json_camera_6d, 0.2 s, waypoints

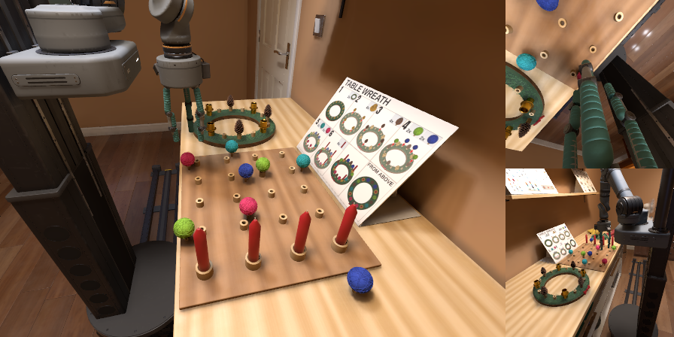R -178 -98 664, -3 82 57, 9 57 -81, 60. Base. Camera 457, 3 -83 -56
{"arm": {"position": [-0.178, -0.098, 0.664], "rotation": [0.996, -0.029, 0.089, 0.089, 0.573, -0.815], "gripper": 0.060}, "base": [0.000, 0.000, 0.000]}

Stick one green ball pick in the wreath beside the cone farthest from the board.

{"arm": {"position": [-0.172, -0.069, 0.616], "rotation": [0.999, -0.005, 0.052, 0.046, 0.559, -0.828], "gripper": 0.060}, "base": [0.000, 0.000, 0.000]}
